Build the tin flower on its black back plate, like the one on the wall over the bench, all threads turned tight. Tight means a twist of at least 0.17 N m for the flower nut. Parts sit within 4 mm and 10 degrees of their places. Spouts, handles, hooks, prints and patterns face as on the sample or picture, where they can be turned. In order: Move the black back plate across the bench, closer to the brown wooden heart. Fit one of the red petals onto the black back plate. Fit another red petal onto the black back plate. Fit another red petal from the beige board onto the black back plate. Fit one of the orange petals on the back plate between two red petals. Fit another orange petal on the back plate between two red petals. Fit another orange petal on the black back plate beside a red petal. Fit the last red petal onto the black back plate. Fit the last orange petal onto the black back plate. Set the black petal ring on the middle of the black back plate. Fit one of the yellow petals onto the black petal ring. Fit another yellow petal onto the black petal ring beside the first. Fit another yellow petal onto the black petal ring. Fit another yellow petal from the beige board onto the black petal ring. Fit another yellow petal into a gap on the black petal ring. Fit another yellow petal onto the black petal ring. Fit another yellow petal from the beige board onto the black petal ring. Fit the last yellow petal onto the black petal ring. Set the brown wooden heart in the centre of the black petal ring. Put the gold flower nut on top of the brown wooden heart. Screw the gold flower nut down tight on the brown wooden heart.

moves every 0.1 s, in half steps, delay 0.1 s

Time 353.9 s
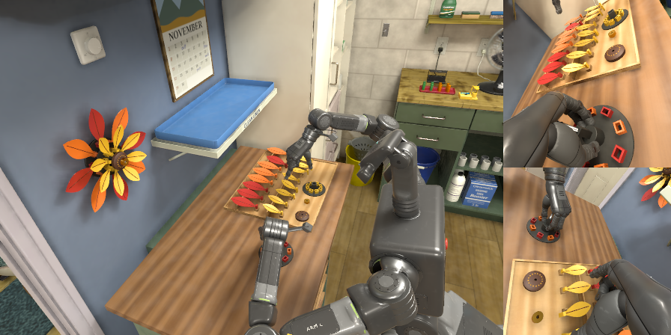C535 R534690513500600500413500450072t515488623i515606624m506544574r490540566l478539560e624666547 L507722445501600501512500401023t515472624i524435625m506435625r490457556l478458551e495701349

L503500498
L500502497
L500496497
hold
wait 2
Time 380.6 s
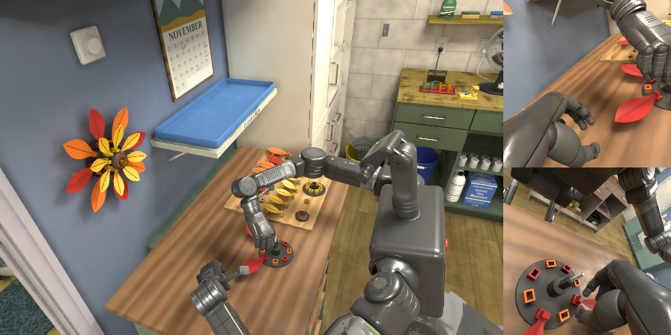C535 R496716443492599493558499419009t515530624i515564625m506543574r490540566l478539559e546674505 L465715407523593530546517413027t515474624i524432626m506433625r490460566l479461560e511699315

R477484612502540496500e533492550
R476492618502544496500e534498549
R479492616502544496500e535498546
R485492619502544496500e535496544
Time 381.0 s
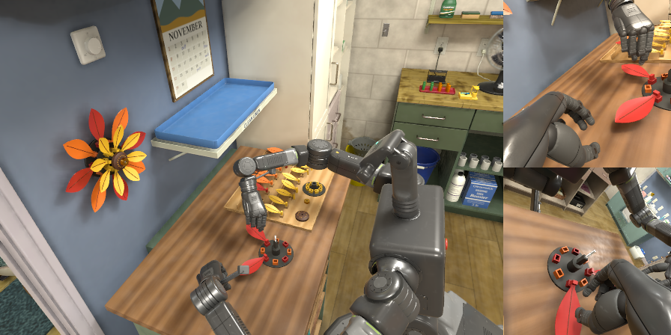C535 R491713467493600496533498406009t515530624i515564625m506543574r490540566l478539559e553672515 L465715407523593530546517413027t515474624i524432626m506433625r490460566l479461560e511699315

R493494620502546496500e539498546
R502492619502544496500e544496545
R513494620502544496500e550498547
R521494617501544494500e556498545
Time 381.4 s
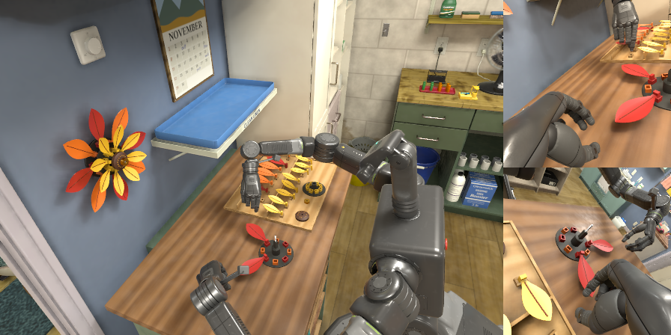C535 R490712492496600499501499400009t515530624i515564625m506543574r490540566l478539559e562671525 L465715407523593530546517413027t515474624i524432626m506433625r490460566l479461560e511699315

R531494614499544496500e560498547
R540496613499544496500e565500546
R543498603500538497500e560502540
R537502590500528497500e548504527
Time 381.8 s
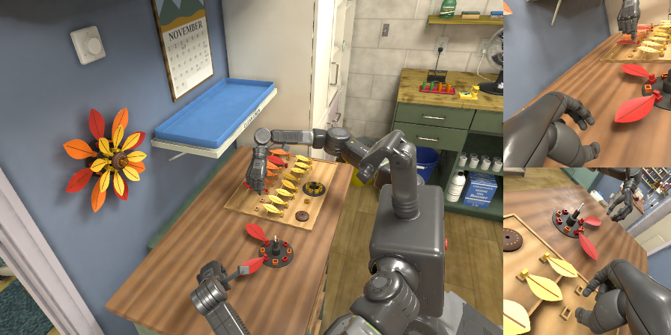C535 R496712516499600499469499405009t515530624i515564625m506543574r490540566l478539559e575671536 L465715407523593530546517413027t515474624i524432626m506433625r490460566l479461560e511699314

R528510564499516498500e529508516
R518520541
R510518520
R505508506502500499500
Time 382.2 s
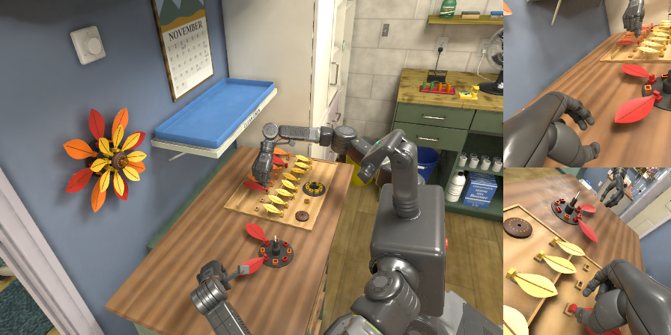C535 R501715528500600499460499408009t515530624i515564625m506543574r490540566l478539559e583672540 L465715407523593530546517413027t515474624i524432626m506433625r490460566l479461560e511699315

hold
hold
R502498499
hold
hold
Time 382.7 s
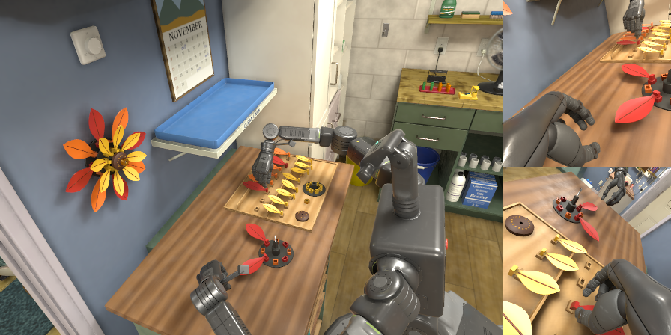C535 R501715528500600499460499408009t515530624i515564625m506543574r490540566l478539559e583673540 L465715407523593530546517413027t515474624i524432626m506433625r490460566l479461560e511699315

R502508499
R502518499
R502524499
R502524499
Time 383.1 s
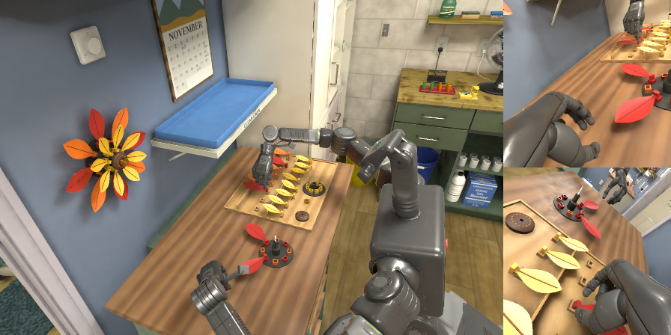C535 R501718528500600499460500408009t515530624i515564625m506543574r490540566l478539559e583674540 L465715407523593530546517413027t515474624i524432626m506433625r490460566l479461560e511699315

R502520499
R503514500
R503506500
hold
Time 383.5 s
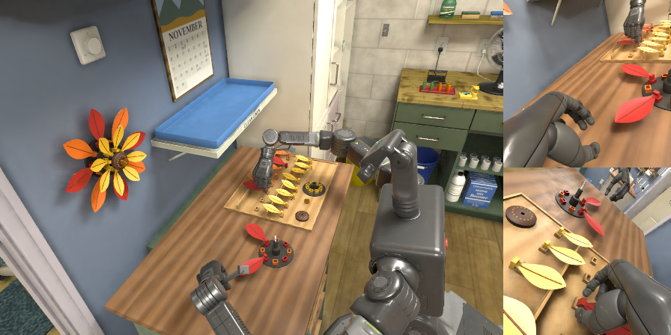C535 R501722528500600499460499408009t515530624i515564625m506543574r490540566l478539559e583676540 L465715407523593530546517413027t515474624i524432626m506433625r490460566l479461560e511699315

hold
Rt500505500i500496500
hold
Rt500505500i500496500
Rt500505500i501496500
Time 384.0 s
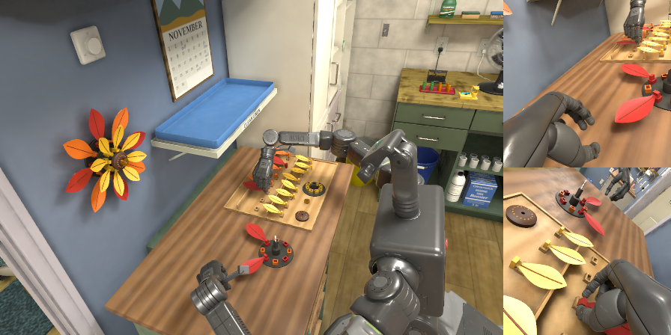C535 R501722528500600499460499408003t515534625i516561625m506543574r490540566l478539559e583676540 L465715407523593530546517413027t515474624i524432626m506433625r490460566l479461560e511699315

Rt500505500i501496500
Rt500501500i500499500
Rt500506498i500494498m500500499r500500499
Rt501511496i501489496m500500497r500500497l501500497
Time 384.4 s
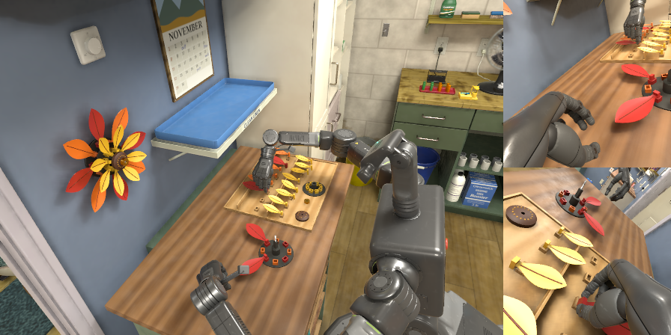C535 R501722528500600499460499408001t515535625i516559626m506543574r490540566l478539559e583676540 L465715407523593530546517413027t515474624i524432626m506433625r490460566l479461560e511699315

Rt501515495i502486495
Rt501514495m500500497r500500497
R502498499t501514495i502486495m500500497r500500497l500500498
Rm500500497l500500498
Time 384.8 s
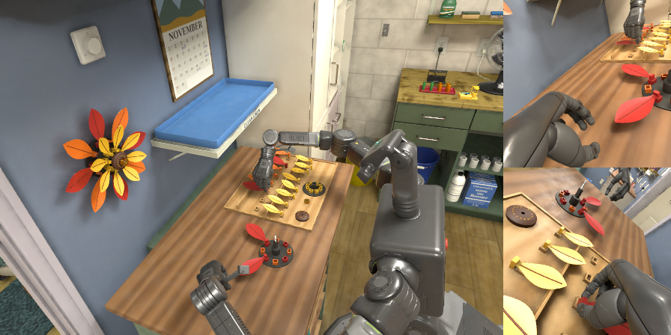C535 R501722528500600499460499408000t515537624i516558625m506544571r490540562l479539556e583676540 L465715407523593530546517413027t515474624i524432626m506433625r490460566l479461560e511699315

Rm500500497r500500497l500501498
hold
Rm500500497r500501497l500501498
hold
Rm500500497l500501498
Rt502514495m500500497r499501498l500501498
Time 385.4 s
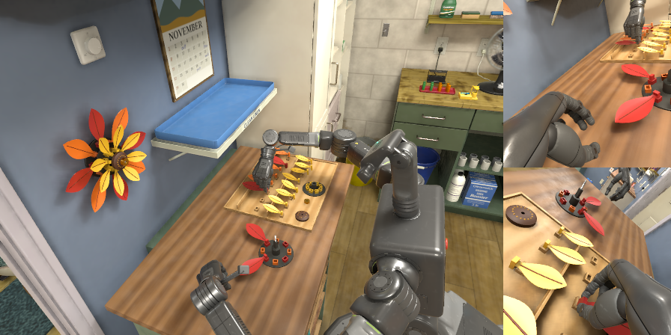C535 R501722528500600499460499408000t515537624i516558625m507544566r491541558l479541553e583676540 L465715407523593530546517413027t515474624i524432626m506433625r490460566l479461560e511699315

hold
hold
R500480497m500501499r500502500
R501462494500502500500
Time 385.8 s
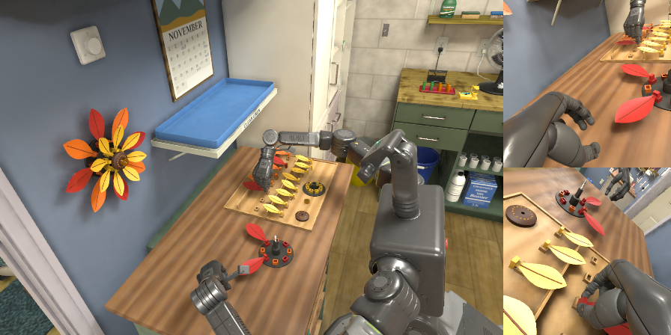C535 R501722528500600499460499408000t515537624i516558625m507544563r490542556l478542551e583676540 L465715407523593530546517413027t515474624i524432626m506433625r490460566l479461560e511699315

R506442481500512500500e514470505
R511436464501524502500
R515446446502540503500
R516466435502552503500
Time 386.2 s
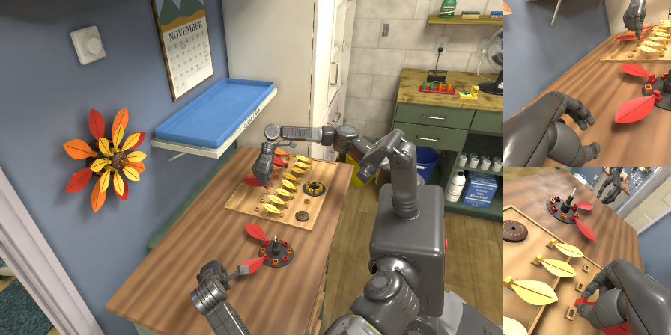C535 R502712524500600500452500412000t515537624i516558625m507545562r490543556l478542551e587671542 L465715407523593530546517413027t515474624i524432626m506433625r490460566l479461560e511699315

R516482431502558503500
R515488426502562503500e540466507
R516494425502562503500
R516496425502562503500
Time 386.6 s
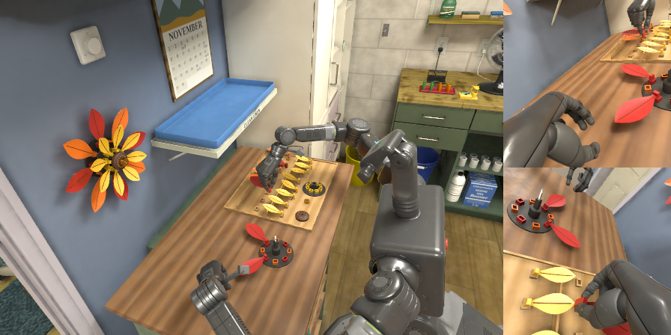C535 R504708511498600503422501438000t515537624i516558625m507545562r490543556l478542551e597666545 L465715407523593530546517413027t515474624i524432626m506433625r490460566l479461560e511699315

R516502425501562502500
R515502426501562502500
R514502429501562502500
R514504429503562500500
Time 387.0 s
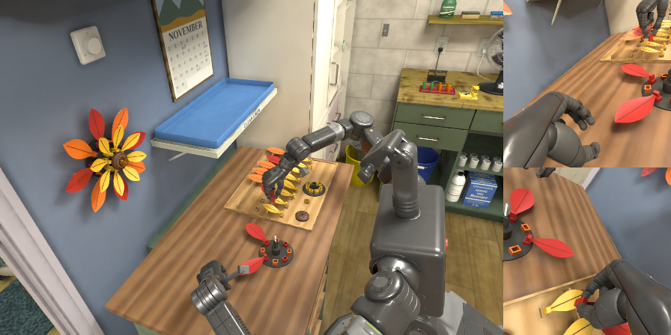C535 R508708495499600506403500477000t515537624i516558625m507545562r490543556l478542551e597658543 L465715407523593530546517413027t515474624i524432626m506433625r490460566l479461560e511699315

R515504426503562500500e423450450
R513504428504562499500e409450436
R513504428504562499500e402458423
R515506426503564500500e401468415
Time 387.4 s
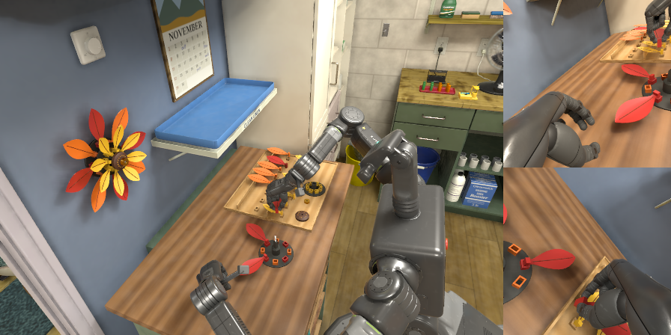C535 R510709480502600508402500520000t515537624i516558625m507545562r490543556l478542551e583648534 L465715407523593530546517413027t515474624i524432626m506433625r490460566l479461560e511699315

R516508428503564500500e406470405
R514506429503560498500
R515510426503554498500
R516514428502546499500
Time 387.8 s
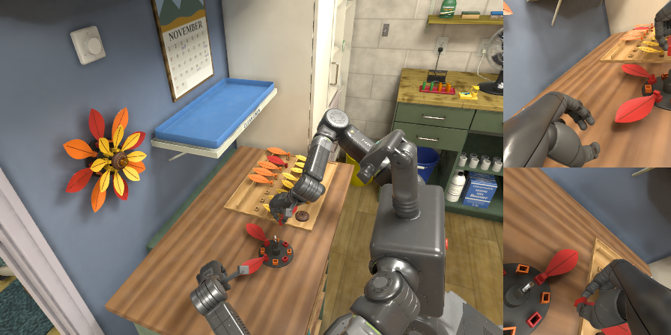C535 R513711465506599510420499560000t515537624i516558625m507545562r490543556l478542551e563642515 L465715407523593530546517413027t515474624i524432626m506433625r490460566l479461560e511699315

R514520442500530500500
R510522463499512498500
R506514485
hold
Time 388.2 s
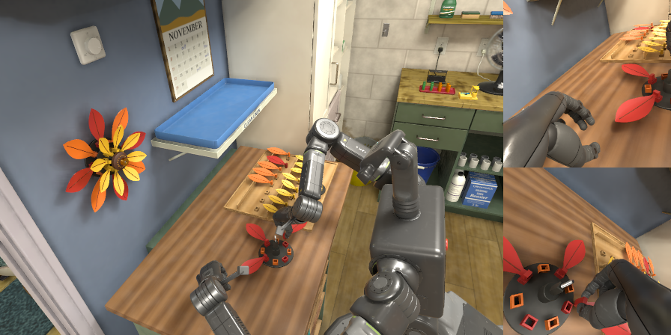C535 R515715453509599509436499577000t515537624i516558625m507545562r490543556l478542551e553644500 L465715407523593530546517413027t515474624i524432626m506433625r490460566l479461560e511699315

R503498500500500500500
hold
hold
R501500502
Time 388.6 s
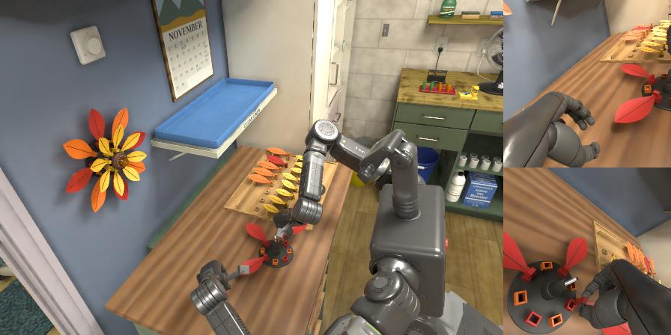C535 R516716452509599509436499577000t515537624i516558625m507545562r490543556l478542551e552644500 L465715407523593530546517413027t515474624i524432626m506433625r490460566l479461560e511699315

R502504503500502503500
R504508502501502504500
R504510502
R504510502501500502500
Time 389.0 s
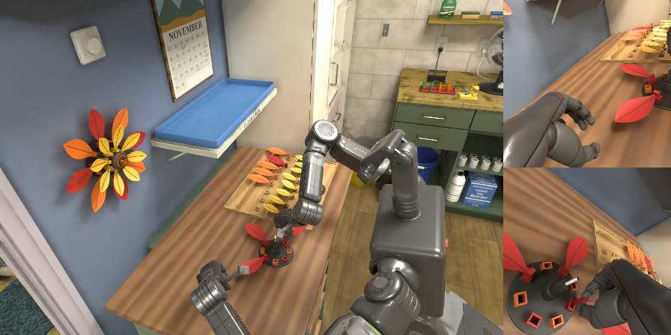C535 R516717453508599509437498578000t515537624i516558625m507545562r490543556l478542551e552644500 L465715407523593530546517413027t515474624i524432626m506433625r490460566l479461560e511699315

R504508502
R503508500
R503508500
R501506502
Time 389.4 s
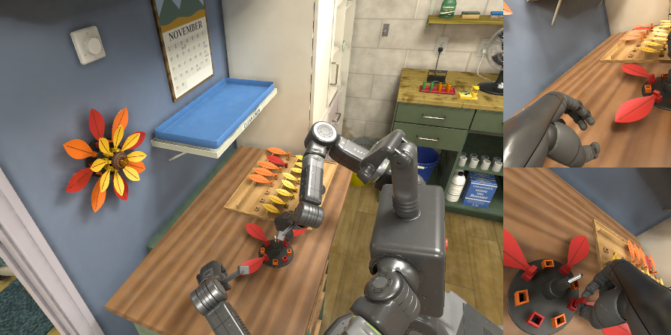C535 R516719453507599509437497578000t515537624i516558625m507545562r490543556l478542551e551646499 L465715407523593530546517413027t515474624i524432626m506433625r490460566l479461560e511699315

R501506502e498500494
R503508500
R503508500
R503506500
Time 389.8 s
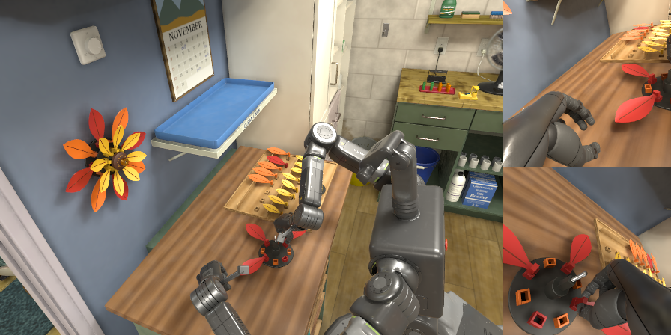C535 R516721453507599509437497578000t515537624i516558625m507545562r490543556l478542551e551646499 L465716407523593530546517413027t515474624i524432626m506433625r490460566l479461560e511700315

R503506500
hold
R501500502
hold
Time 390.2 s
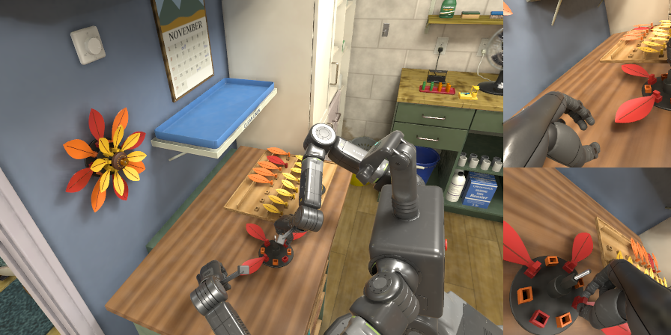C535 R516723453507599509437497578000t515537624i516558625m507545562r490543556l478542551e550647499 L465715407523593530546517413027t515474624i524432626m506433625r490460566l479461560e511700315

hold
hold
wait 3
R502498503
hold
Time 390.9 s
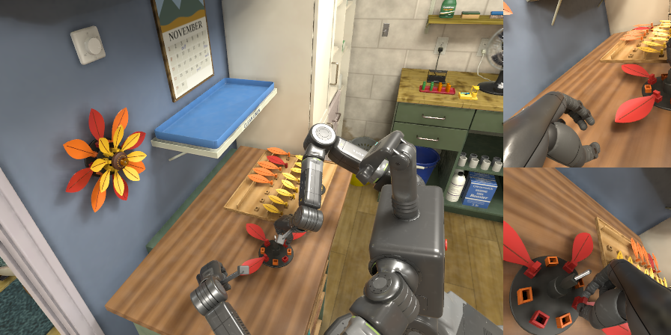C535 R516723453507599509437497578000t515537624i516558625m507545562r490543556l478542551e550647499 L465715407523593530546517413027t515474624i524432626m506433625r490460566l479461560e511700315

hold
hold
Rt500507498i501493498
Rt500501500i500499500
Rt500499500i500501500
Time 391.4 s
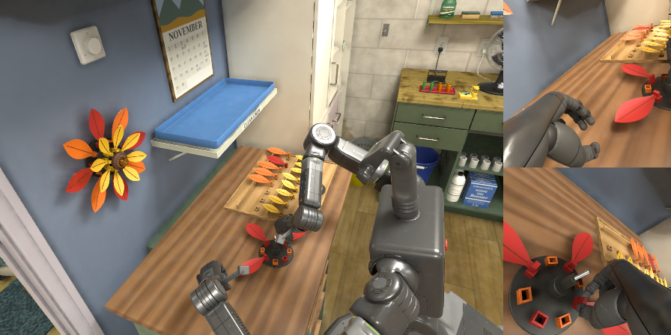C535 R516723453507599509437497577000t515537624i516558625m507545562r490543556l478542551e550647499 L465715407523593530546517413027t515474624i524432626m506433625r490460566l479461560e511700315

R503498500t500499500i500502500
Rt501498500i500502500
Rt501498500i500503500
Rt500497500
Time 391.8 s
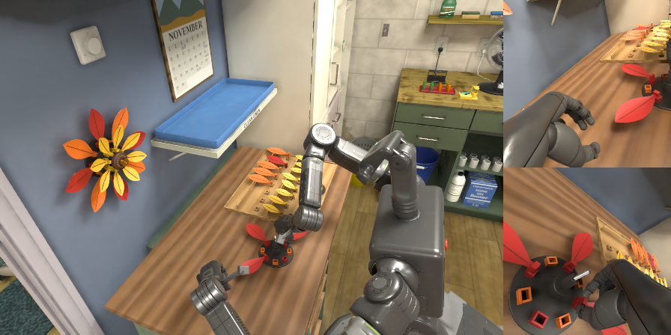C535 R516723453507599509437497578004t515534625i516561626m507545562r490543556l478542551e550647499 L465715407523593530546517413027t515474624i524432626m506433625r490460566l479461560e511700315

Rm500499504r500498503l500499503
Rt500498500r500499503
Rt500499500m500499508r500498506l501498506
Rm500500505r500499504
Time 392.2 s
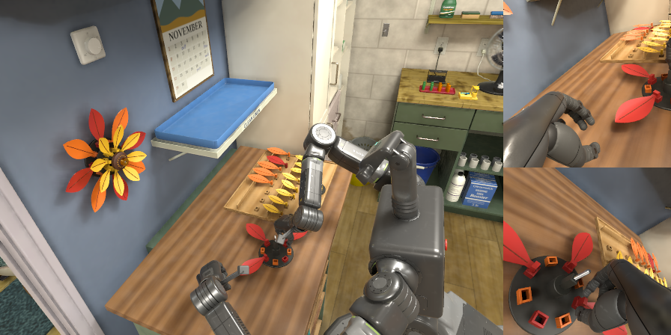C535 R516723453507599509437497578007t515531625i516563626m507544566r490542559l478541554e550647499 L465715407523593530546517413027t515474624i524432626m506433625r490460566l479461560e511700315

Rr500500503l500500503
R501488502m499500502r500500502l500500502
R502470503m499500502r500500502
R501460524500492503500t500499500i500501500m500500502
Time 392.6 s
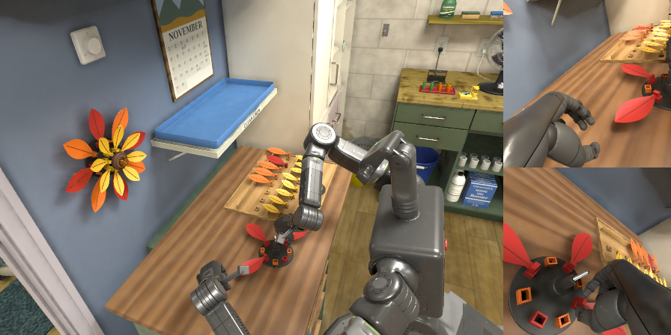C535 R516722453507599509437497577007t515531625i516563626m506544571r490541564l478540558e550647499 L465715407523593530546517413027t515474624i524432626m506433625r490460566l479461560e511700315

R499462556498478501500m500500502r500500502l501500501
R496472581498462501500m500500502r500499501e569486596
R496480591497446502500i499500500r500499501
R496486591497436502500m500500501
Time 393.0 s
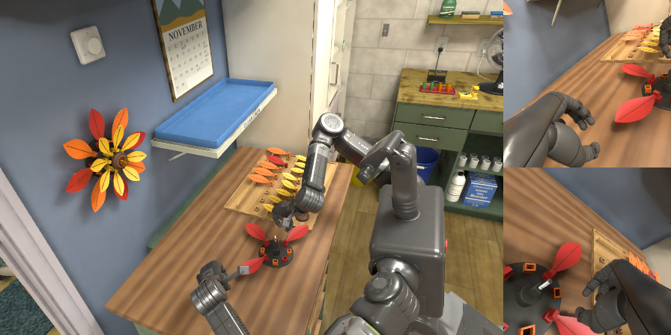C535 R514715465504599510423497564008t515530625i516564626m506543574r490541566l479539559e560643511 L465715407523593530546517413027t515474624i524432626m506433625r490460566l479461560e511699315

R497492592496432501500
R496492591496430501500e625542599
R496494591497430500500e624544582
R495494589497432500500e611544561
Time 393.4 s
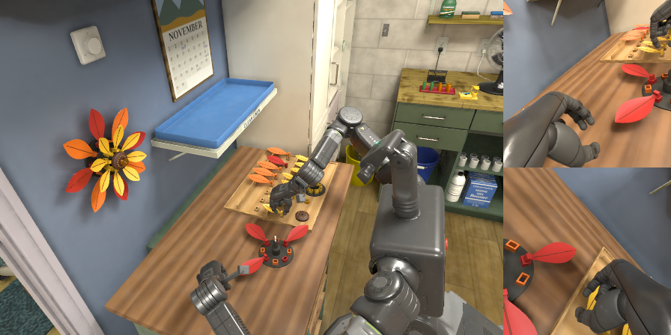C535 R513713484500600507402499520008t515530625i515564626m506543574r490540566l479539559e583649534 L465715407523593530546517413027t515474624i524432626m506433625r490460566l479461560e511699315

R495494586497436500500
R494494582497440500500
R495496579497440500500
R493494578497442500500
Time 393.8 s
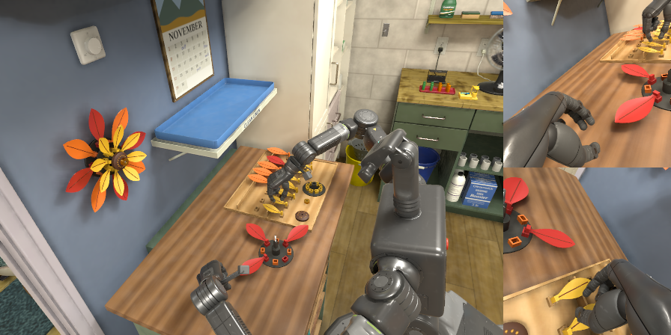C535 R512713501499600504403500476008t515530625i515564626m506543574r490540566l479539559e603658544 L465715407523593530546517413027t515474624i524432626m506433625r490460566l479461560e511699315

R493494580497440500500e504544509
R494496585499436498500e484542505
R493498588499432498500
R493498588499430498500
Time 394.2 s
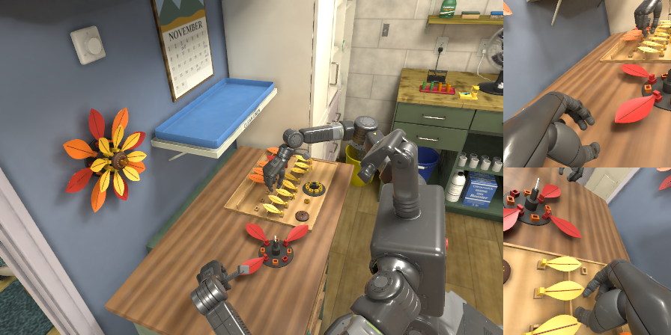C535 R510712519499600502422500437008t515530625i515564626m506543574r490540566l479539559e605666546 L465715407523593530546517413027t515474624i524432626m506433625r490460566l479461560e511699315

R493500588499436498500
R493504588499444498500
R494510572502462499500
R497518550502482499500
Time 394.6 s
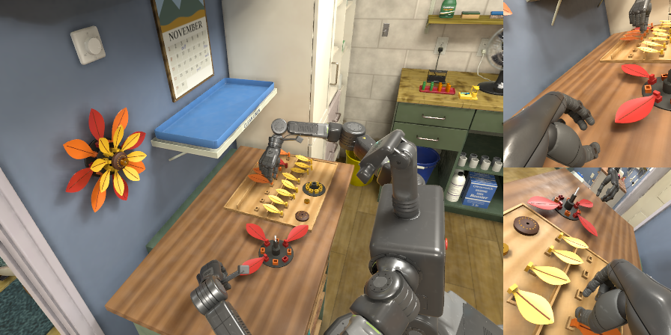C535 R508713537499600499455499411008t515530625i515564626m506543574r490540566l479539559e592671544 L465715407523593530546517413027t515474624i524432626m506433625r490460566l479461560e511699315

R499514526
hold
R501498502
hold
hold
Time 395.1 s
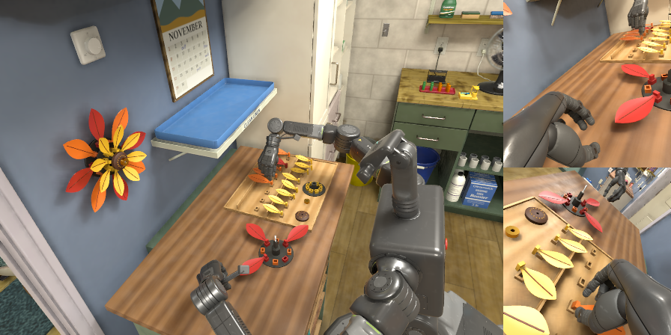C535 R508716541500600500459500409008t515530625i515564626m506543574r490540566l479539559e587672542 L465715407523593530546517413027t515474624i524432626m506433625r490460566l479461560e511699315

R502506499
R500516500500498500500
R500524500
R499524498502500499500
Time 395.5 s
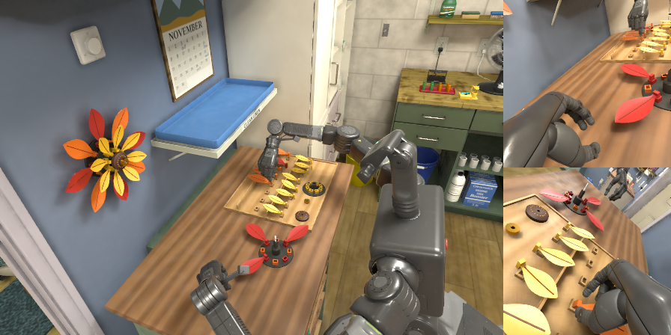C535 R507718542500600500460500409008t515530625i515564626m506543574r490540566l479539559e587673542 L465715407523593530546517413027t515474624i524432626m506433625r490460566l479461560e511699315

R500520497502500499500e496502498
R502512499
R502504499
hold
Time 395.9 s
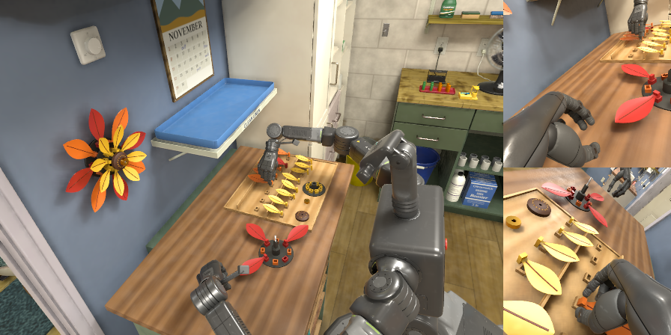C535 R507722541501600500460501408008t515530625i515564626m506543574r490540566l479539559e586674542 L465715407523593530546517413027t515474624i524432626m506433625r490460566l479461560e511699315

hold
Rt500504500i501496500
Rt500506500i501494500
Rt500506500i501494500
Rt500506500i501494500
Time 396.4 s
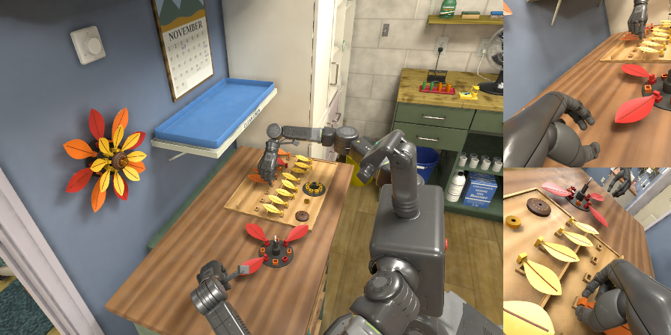C535 R507722541501600500460501408003t515533625i516561626m506543574r490540566l479539559e586674542 L465715407523593530546517413027t515474624i524432626m506433625r490460566l479461560e511699315

Rt500503499i500496499
Rt500508497i501492497m500500499r500500499l500500499
Rt501513495i502487495m500500497r500500497l500500497
Rt501515494i502486494
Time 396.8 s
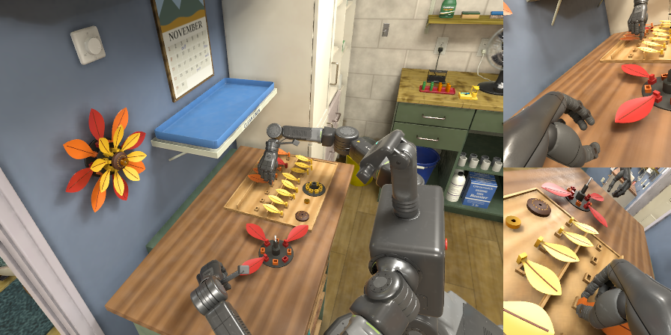C535 R507722541501600500460501408000t515535625i516558626m506543574r490540566l479539559e586674542 L465715407523593530546517413027t515474624i524432626m506433625r490460566l479461560e511699315

Rt501515495i502485495m500500497r500500497l501500497
Rm500500497r500500497
Rm500500497l501501498
Ri503485494m500500497r500500497l500500498
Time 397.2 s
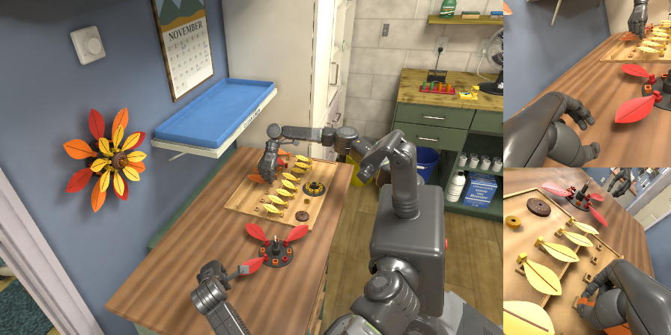C535 R507722541501600500460501408000t515537624i516558626m506544570r490540562l479539556e586674542 L465715407523593530546517413027t515474624i524432626m506433625r490460566l479461560e511699315

hold
Rt502515495m500500497r500501497l500500498
R503488500
R503472500m500500497l500501498
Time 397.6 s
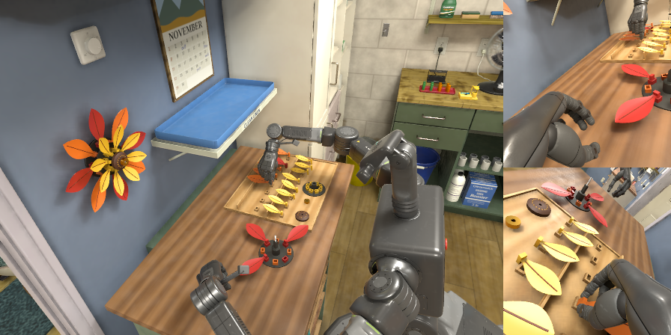C535 R507722541501600500460501408000t515536624i517557626m506544567r490540559l479540553e586674542 L465715407523593530546517413027t515474624i524432626m506433625r490460566l479461560e511699315

R495458484m500500497r499501499
R482454456501498502500
R468462424501494502500
R457476402501490504500m500501499r500501499l500501499e464484482
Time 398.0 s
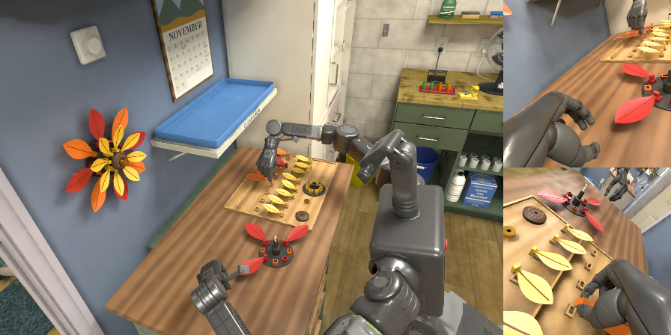C535 R505715538500600500460501408000t515536624i517557626m506544563r490541557l479541551e585671541 L465715408523593530546517413027t515474624i524432626m506433625r490460566l479461560e511699315

R453488390501488504500e458488477
R455492386502488506500e456490475
R461494384502488506500e458496474
R469496383502486506500e461496474
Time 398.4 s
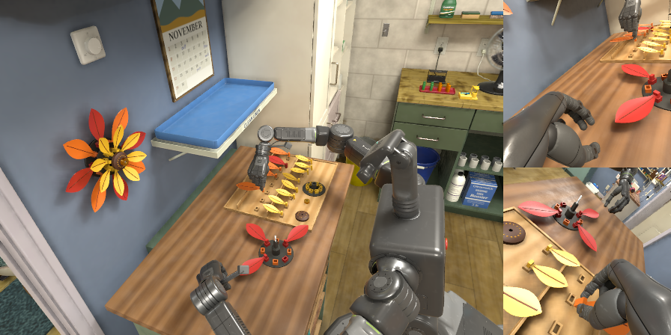C535 R496712516498600502468501405000t515536624i517557626m507545562r490542556l478542551e578669537 L465715407523593530546517413027t515474624i524432626m506433625r490460566l479461560e511699315

R480496377499486506500e464496475
R491496379499488506500e468494477
R500494380500488507500e470492477
R510496380502488506500t503515495r500501500e473494478
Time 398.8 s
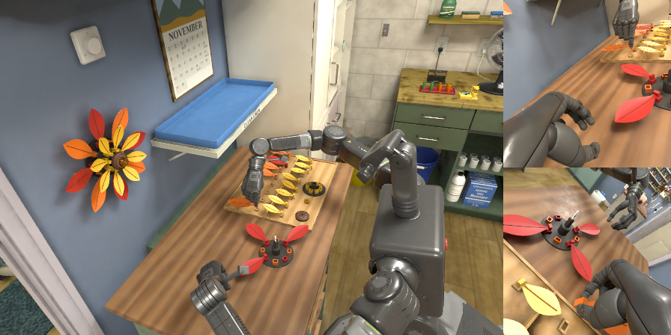C535 R490712491494600502477501403000t515536624i517557626m506545562r490542556l478542551e570667532 L465715407523593530546517413027t515474624i524432626m506433625r490460566l479461560e511699315

R514498379499488506500e471492474
R517498377499486506500e467492470
R519502386499488506500e466492468
R519504396499490506500e469494468
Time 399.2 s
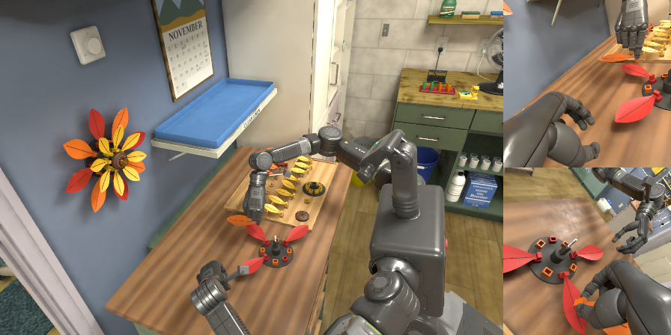C535 R492712465490599502486501401000t516536624i517557626m507545562r490543556l478542551e564665526 L465715407523593530546517413027t515474624i524432626m506433625r490460566l479461560e511699315

R516510421500494503500
R510516447
R505518474
hold
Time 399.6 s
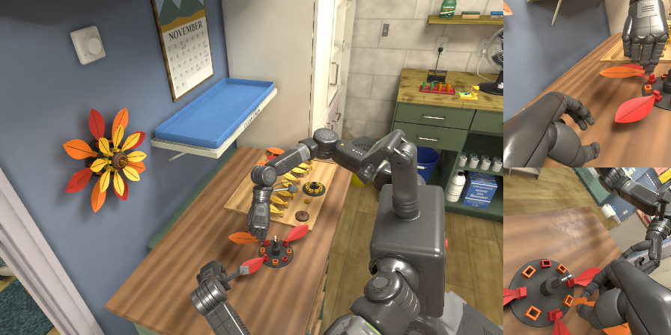C535 R495714448488599502491501400000t516536624i517557626m507545562r490543556l478542551e559664521 L465715407523593530546517413027t515474624i524432626m506433625r490460566l479461560e511699315

hold
R503496500
hold
R503498500498500501500
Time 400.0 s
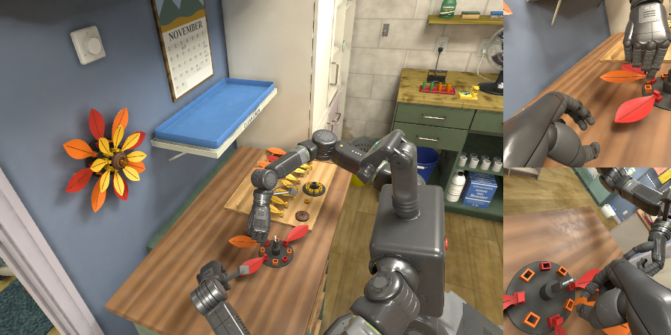C535 R495715446488599502491501400000t516536624i517557626m506545562r490543556l478542551e558665520 L465715407523593530546517413027t515474624i524432626m506433625r490460566l479461560e511699315

R502502503496502501500
R502504503493504500500
R502506503493506500500
R502508503493506500500
